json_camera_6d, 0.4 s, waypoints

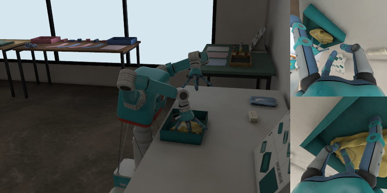R 242 190 1563, 26 94 24, 21 -29 93, 2, tips 0 -4 126, 86 0 116, 0 11 126, -87 0 116. L 323 -52 1832, 1 97 -26, 34 24 91, 15, tips 0 14 123, 94 0 110, 0 -14 123, -94 0 110. Base. Camera 781, -4 -93 -35
{"right": {"position": [0.242, 0.190, 1.563], "rotation": [-0.943, 0.190, 0.274, 0.212, -0.294, 0.932], "gripper": 0.002, "thumb": [0.000, -0.004, 0.126], "index": [0.086, 0.000, 0.116], "middle": [0.000, 0.011, 0.126], "ring": [-0.087, 0.000, 0.116]}, "left": {"position": [0.323, -0.052, 1.832], "rotation": [-0.941, 0.100, 0.323, 0.338, 0.237, 0.911], "gripper": 0.015, "thumb": [0.000, 0.014, 0.123], "index": [0.094, 0.000, 0.110], "middle": [0.000, -0.014, 0.123], "ring": [-0.094, 0.000, 0.110]}, "base": [0.000, 0.000, 0.000]}

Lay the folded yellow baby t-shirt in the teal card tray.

{"right": {"position": [0.239, 0.196, 1.561], "rotation": [-0.925, 0.207, 0.320, 0.261, -0.268, 0.928], "gripper": 0.000, "thumb": [0.000, 0.004, 0.120], "index": [0.086, 0.000, 0.116], "middle": [0.000, -0.001, 0.120], "ring": [-0.091, 0.000, 0.112]}, "left": {"position": [0.323, -0.052, 1.832], "rotation": [-0.941, 0.100, 0.323, 0.338, 0.237, 0.911], "gripper": 0.015, "thumb": [0.000, 0.015, 0.124], "index": [0.097, 0.000, 0.107], "middle": [0.000, -0.014, 0.124], "ring": [-0.097, 0.000, 0.107]}, "base": [0.000, 0.000, 0.000]}
